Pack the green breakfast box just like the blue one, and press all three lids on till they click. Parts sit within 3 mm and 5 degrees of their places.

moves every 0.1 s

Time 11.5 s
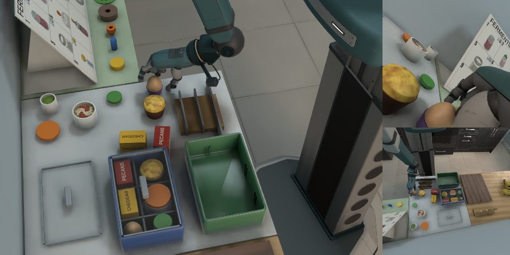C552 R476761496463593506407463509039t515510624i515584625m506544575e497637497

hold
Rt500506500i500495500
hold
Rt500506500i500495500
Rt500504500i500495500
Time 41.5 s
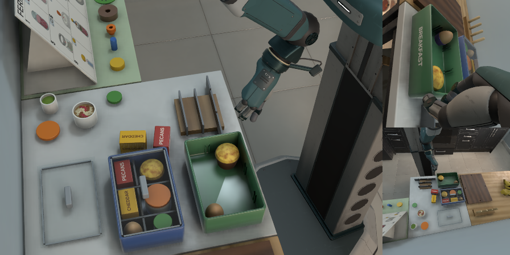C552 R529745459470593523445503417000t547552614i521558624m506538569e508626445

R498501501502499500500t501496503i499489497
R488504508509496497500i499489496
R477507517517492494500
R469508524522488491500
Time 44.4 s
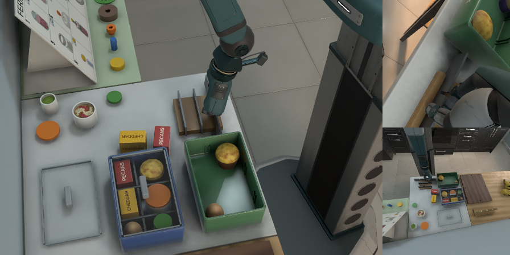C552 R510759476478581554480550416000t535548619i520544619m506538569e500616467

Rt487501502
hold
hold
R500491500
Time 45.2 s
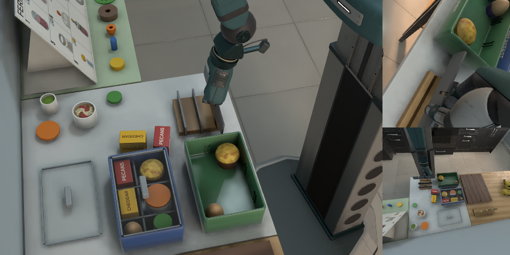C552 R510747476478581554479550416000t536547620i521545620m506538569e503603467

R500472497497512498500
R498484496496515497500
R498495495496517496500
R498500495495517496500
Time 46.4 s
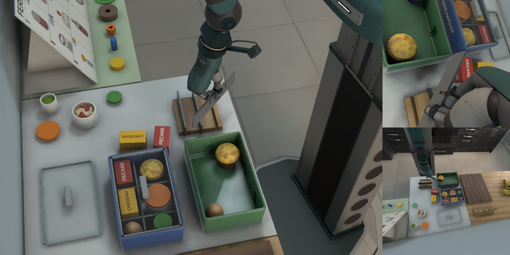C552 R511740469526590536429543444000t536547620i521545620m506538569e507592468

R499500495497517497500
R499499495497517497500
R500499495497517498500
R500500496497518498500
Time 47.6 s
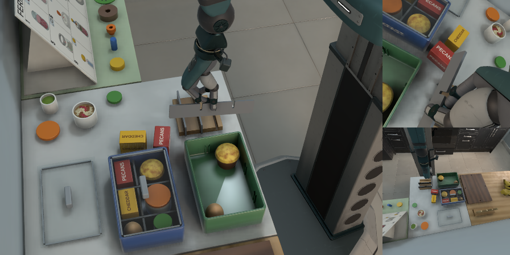C552 R512740461549587491413549506000t536547620i521545620m506538569e507592467

R501500496498518497500
R501500495498517498500
R501500495498517498500
R501501496499518497500
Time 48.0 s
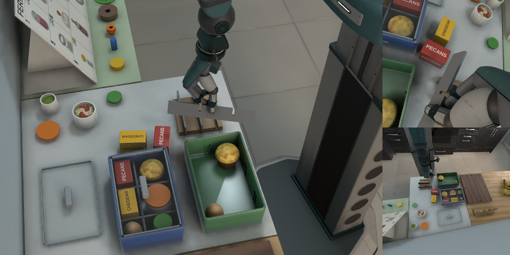C552 R512740459548585476420553527000t536547620i521545620m506538569e507592466

R501501496499518497500
R501500495499518498500
R502500495499518498500
R502500495499518498500
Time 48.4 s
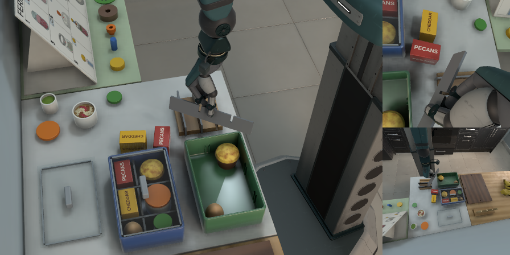C552 R512740456542582462432557547000t536547620i521545620m506538569e508593464

R502500495500518497500
R502500494500517497500
R501500494500517498500
R502500494500518498500
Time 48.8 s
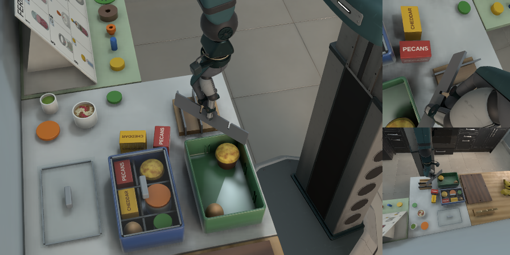C552 R513740453533581451450559563000t536547620i521545620m506538569e509593461

R502500494500518498500
R503500492501518497500
R503500486501518497500
R504500473501516498500
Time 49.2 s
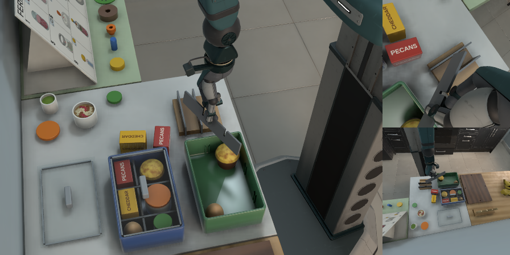C552 R514740449522580444472560575000t536547620i521545620m506538569e511593456

R506500460502513498500
R508500452502508498500
R507500450502503498500
R505502457501501499500
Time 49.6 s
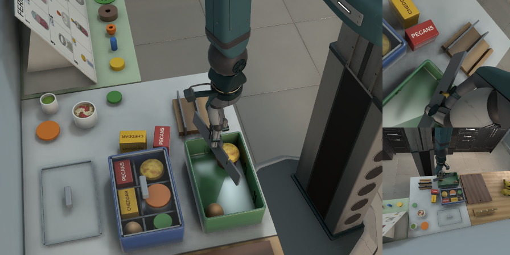C552 R516740429517581444484559579000t536547620i521545620m506538569e520593440

R504503468501501500500
R502502483
R500501495500500500500
hold
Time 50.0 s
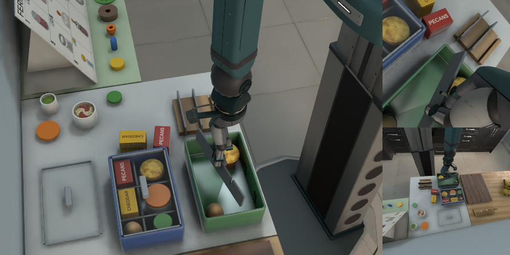C552 R517741420516581444485558580000t536547620i521545620m506538569e525594434

hold
hold
hold
R501508501500504500500
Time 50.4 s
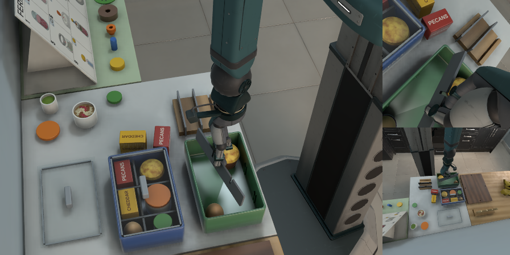C552 R517741420516581444484558580000t536547620i521545620m506538569e524594434

R502516501500508500500
R502515499500510500500
R502510498500512501500
R502507498501513501500
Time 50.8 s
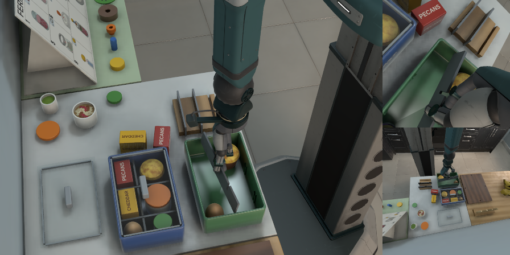C552 R518747420507582443496558582000t536547620i521545620m506538569e524600431

R501505498501512500500
R500502499500507500500
hold
R500500500500500500500
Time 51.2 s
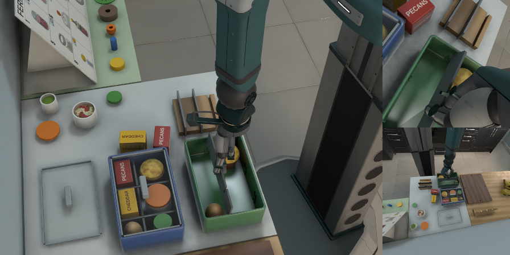C552 R518749419501582443505557582000t536547620i521545620m506538569e525601430

hold
hold
R501504500t492501501
R501507500
R500508500
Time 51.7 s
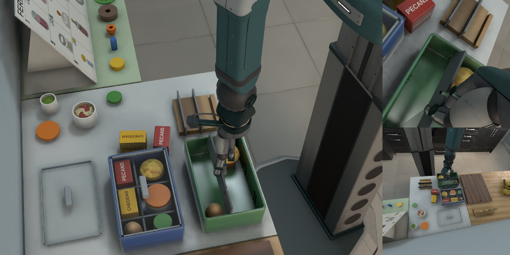C552 R518750419501582443505557582000t536547620i521545620m506538569e524603429

R500508500
R499506500
R499504500
R498504500500501500500
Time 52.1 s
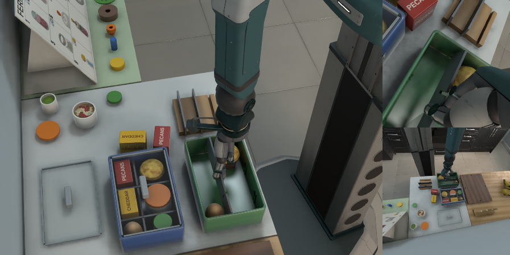C552 R518753419501582443505557582000t536547620i521545620m506538569e524605429

R498504500
R499506500
R499507500
hold
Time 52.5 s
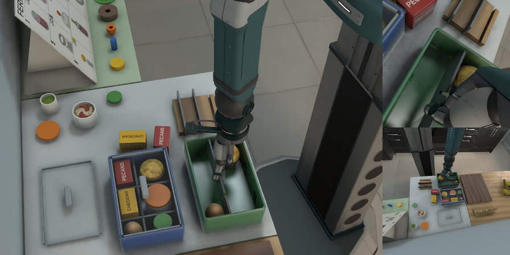C552 R517756419501582443506557582000t536547621i521545620m506538569e523608429

R499501499
hold
hold
R499502499
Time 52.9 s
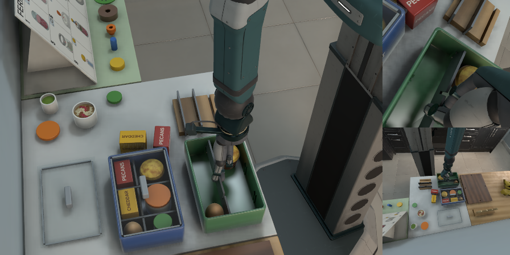C552 R517756419501582443506557582000t536547621i521545620m506538569e523608429

R498503499
hold
R499501500
hold
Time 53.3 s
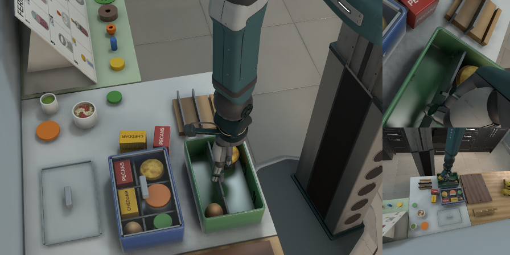C552 R517757419501582443506557582000t537547621i521545620m506538569e523609429

hold
Rt501501500
Rt506501499
hold
Rt505500499
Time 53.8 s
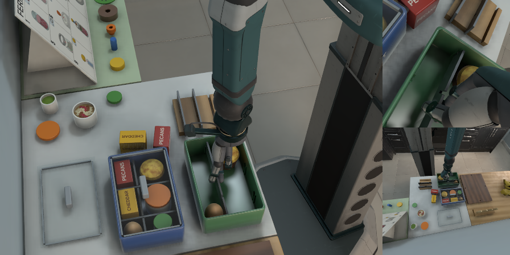C552 R517757419500582443506557582000t542547620i521545620m506538569e523609429

Rt506500498
Rt507500498
Rt504500499
hold
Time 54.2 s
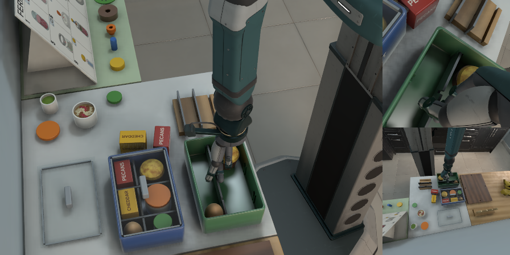C552 R517757419500582443506557582000t549547618i521545620m506538569e523609429

Rt499500500
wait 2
R501495500
R501491500
R500489500
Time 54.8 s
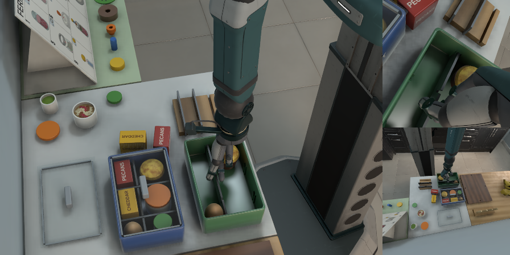C552 R517755419500582443506557582000t548548618i521545620m506538569e523607429

R500489500
R500493500
hold
hold
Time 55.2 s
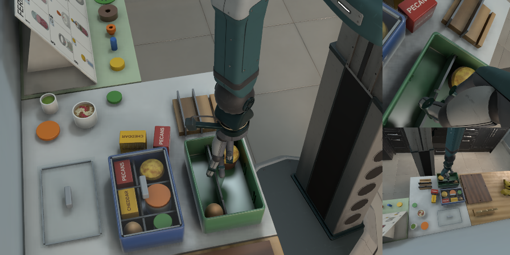C552 R517752419500582443506557582000t548548618i521545620m506538569e524604429

R498489509500499500500
R496479519
R493484534499499500500
R491495546499498499500
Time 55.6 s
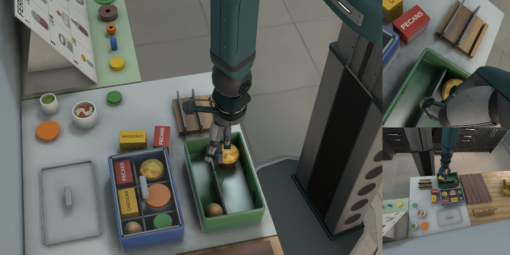C552 R516746427501582442505558582000t548547618i521545620m506538569e520598436

R490500551
R489500551499499499500
R490500551499500500500
R491500551499501500500
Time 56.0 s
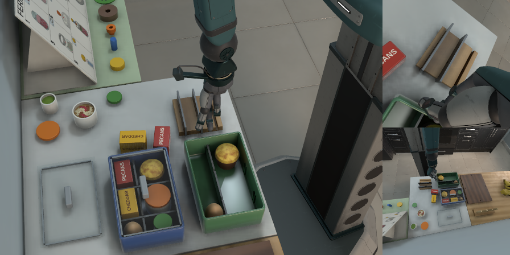C552 R511746450503581441504558581000t548548618i521545620m506538569e508598456

R491500550499502500500
R491502547
R494511534499501500500
R496519518
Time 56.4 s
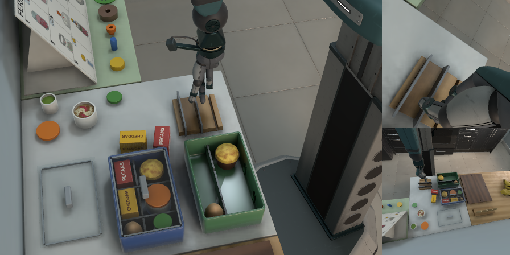C552 R507748470502580440506560580000t548548618i521545620m506538569e502600477

R498514506
hold
hold
hold
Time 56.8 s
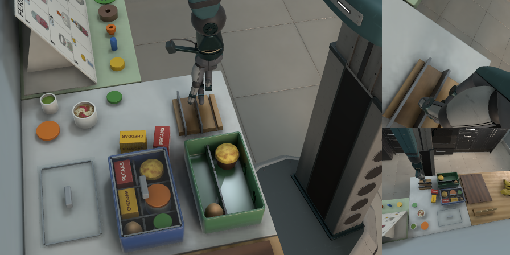C552 R507751472502580440506560580000t548548618i521545620m506538569e501604479

R502509499
R504517498
R503517499
R500514500
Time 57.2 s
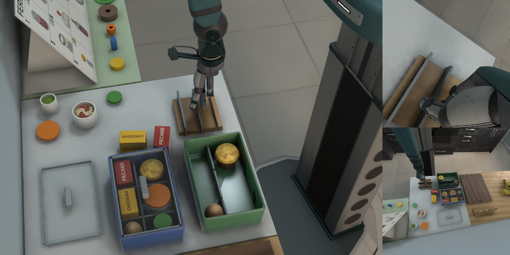C552 R508757471502580440506560580000t548548618i521545620m506538569e499609478

R498510500
R496506500
R497504500
hold
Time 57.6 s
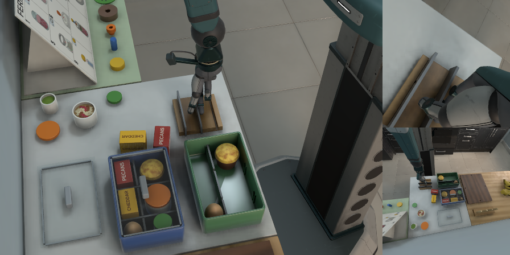C552 R507760471502580440506560580000t548548618i521545620m506538569e499613478

hold
hold
Rt492500502
hold
Rt492500502
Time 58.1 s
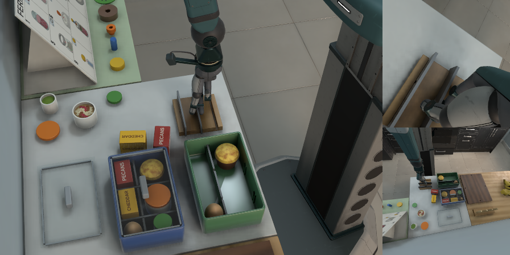C552 R507760471502580440506560580000t542547619i521545620m506538569e499613478

Rt493500501
Rt492501501
Rt492501501
Rt492502501
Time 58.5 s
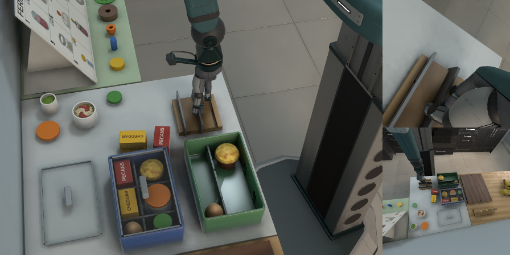C552 R507760471502580440506560580000t537547621i521545621m506538569e499613478

Rt492502500
Rt491503500
hold
hold
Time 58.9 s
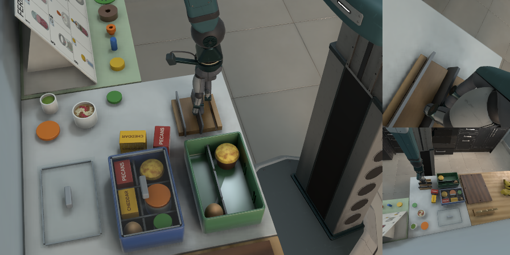C552 R507760471502580440506560580000t536547621i521546621m506538569e499613478

R500491500
R500481500
R501471500
R500464500500499499500
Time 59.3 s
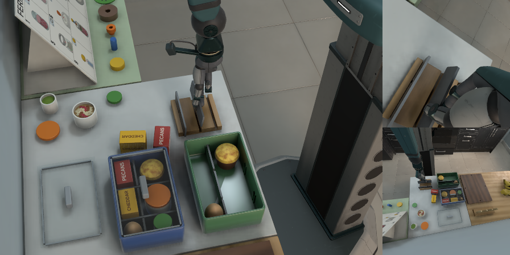C552 R507750471502580440506560580000t536547621i521546621m506538569e500605478

R499465497500493499500
R500472495499487500500
R499485494499484500500
R498495493499482500500
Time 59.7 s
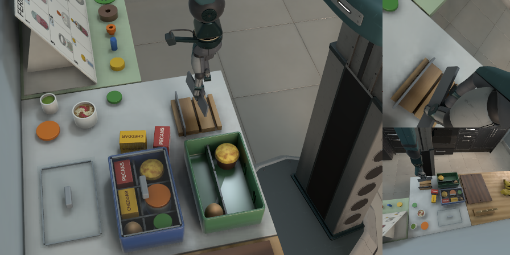C552 R507740469514580441490560579000t536547621i521546621m506538569e505593477

R498500492499481500500
R499500492499482500500
R499500493499482500500
R499500493499482500500
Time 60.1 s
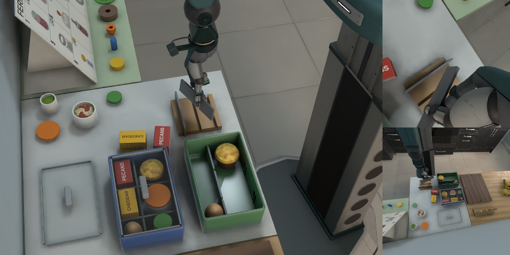C552 R507740466530579446468561572000t536547621i521546621m506538569e505593475

R499500492499482500500
R499500492499481500500
R499500492499481500500
R499500492499482500500
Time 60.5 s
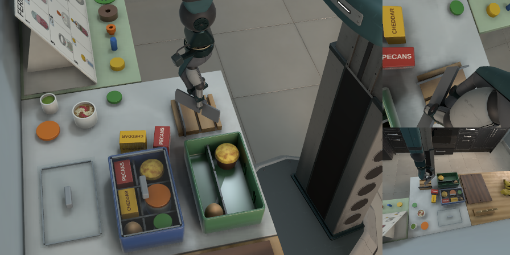C552 R507740462544578456449562560000t536547621i521546621m506538569e506593472

R499500492499482500500
R500500492499482500500
R500500492499482500500
R500500492499482501500
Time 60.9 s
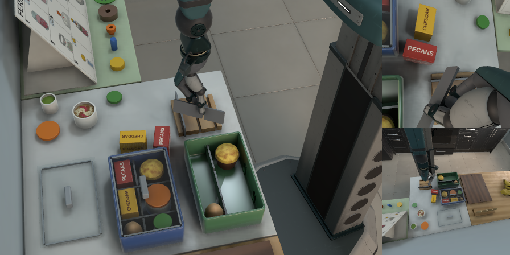C552 R507740459554578469435562543000t536547621i521546621m506538569e506593468

R499500492499482501500
R499500492499482500500
R500500492499482500500
R501500492499482500500
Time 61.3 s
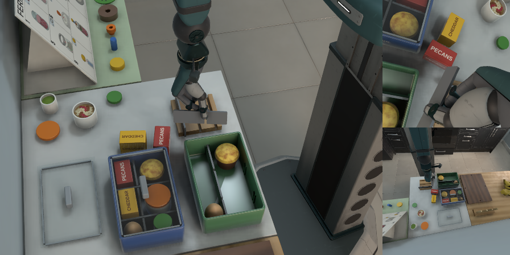C552 R508740456560578484425562522000t536547621i521546621m506538569e507593464

R500500492499482500500
R500500492499482500500
R500500492499482500500
R501500492499482500500
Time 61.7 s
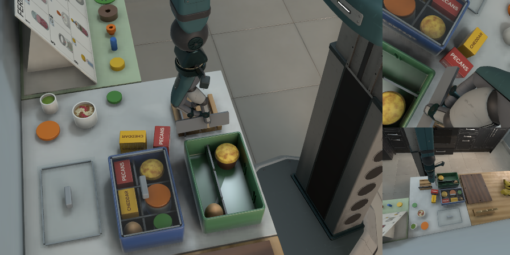C552 R508740453562578501422562500000t536547621i521546621m506538569e508594460

R501500492499482500500
R501500492499482500500
R501499492499482499500
R501499491500482499500
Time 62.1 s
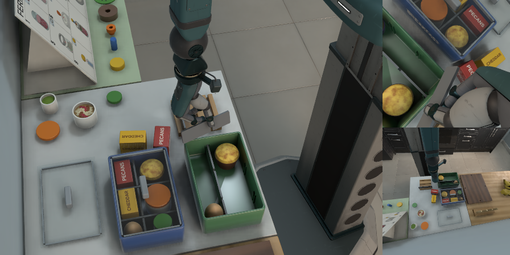C552 R508740450560578518425563478000t536547621i521546621m506538569e510594456

R500500492499482500500
R501500492499481500500
R502500492499482500500
R502500492499482500500
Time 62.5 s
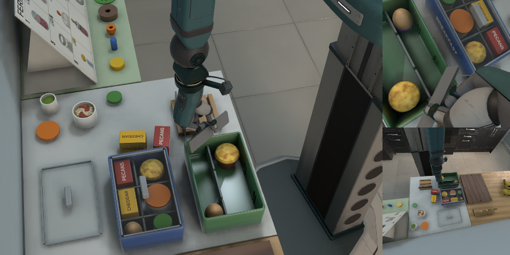C552 R508740447552578534434562457000t536547621i521546621m506538569e512594452

R501500492499482500500
R501500492499482500500
R501500492499482500500
R502500493499482500500
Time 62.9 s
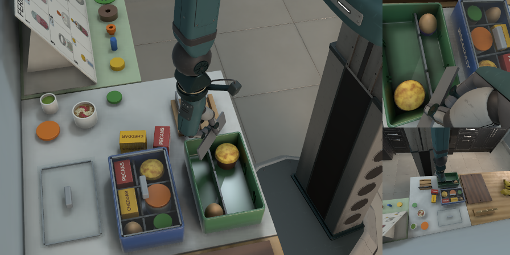C552 R509740444541579546449562440000t536547621i521546621m506538569e514595448

R502500493500482500500
R502500492500482500500
R502499492500482500500
R502499493500482500500
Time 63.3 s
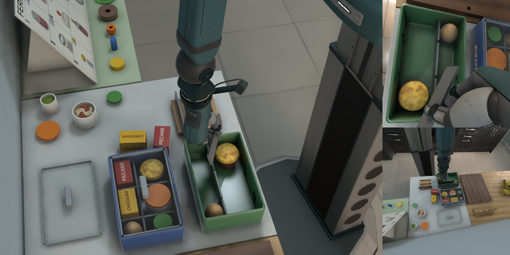C552 R509740441527579555467562428000t536547621i521546621m506538569e516595444

R502500493499481500500
R503500493499482500500
R503500493500482500500
R502500493500482500500
